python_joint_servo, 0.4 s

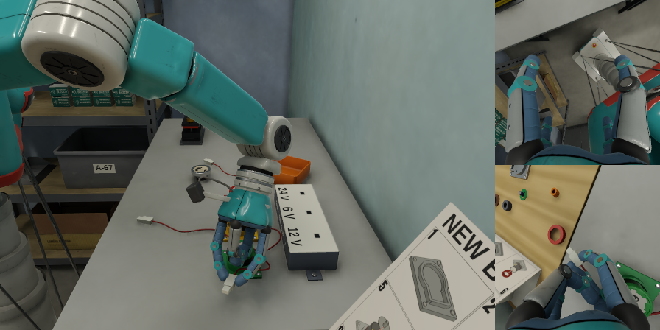R joints 95 75 -125 83 -78 84 161, 381 -565 59, -45 -35 -82, 66 49 -57, 0, tips 0 23 80, 12 0 125, 0 -5 96, -12 0 125. L joints 145 49 -109 127 -44 58 -8, 277 87 254, 0 0 -100, 0 -100 0, 126, tips 0 73 123, 73 0 123, 0 -73 123, -73 0 123. Torso joints 400. Base. Camera 194 -931 441, 45 78 -44, 87 -49 1
right.servo_j([1.650, 1.303, -2.181, 1.448, -1.362, 1.470, 2.808])
right.gripper.move(0.000)
right.move_thumb(0.000, 0.023, 0.080)
right.move_index(0.012, 0.000, 0.125)
right.move_middle(0.000, -0.005, 0.096)
right.move_ring(-0.012, 0.000, 0.125)
left.servo_j([2.534, 0.847, -1.900, 2.217, -0.770, 1.018, -0.144])
left.gripper.move(0.126)
left.move_thumb(0.000, 0.073, 0.123)
left.move_index(0.073, 0.000, 0.123)
left.move_middle(0.000, -0.073, 0.123)
left.move_ring(-0.073, 0.000, 0.123)
torso.move(0.400)
base.move(0.000, 0.000, 0.000)

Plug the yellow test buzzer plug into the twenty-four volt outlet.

right.servo_j([1.743, 1.359, -2.119, 1.526, -1.413, 1.508, 2.418])
right.move_thumb(0.000, 0.023, 0.085)
right.move_index(0.003, 0.000, 0.121)
right.move_middle(0.000, -0.010, 0.088)
right.move_ring(-0.003, 0.000, 0.121)
